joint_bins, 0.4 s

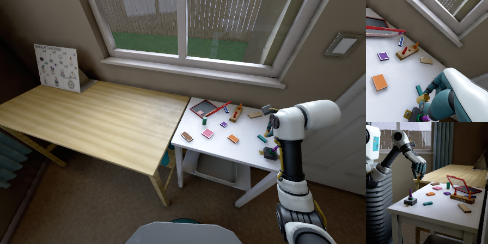R joints 33 25 121 15 -109 24, 510 -347 132, -1 0 -100, 95 -30 -1, 5, tips 15 33 124, 16 59 125, 7 45 62, -10 43 56, -22 41 51. Torso joints 229. Base. Camera 148 0 564, 69 4 -73, 4 -100 -1

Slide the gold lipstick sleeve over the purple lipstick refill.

89 188 140 167 163 179 0 128 128 128 128 128 128 128 128 128 128 128 128 128 128 128 128 128 128 128
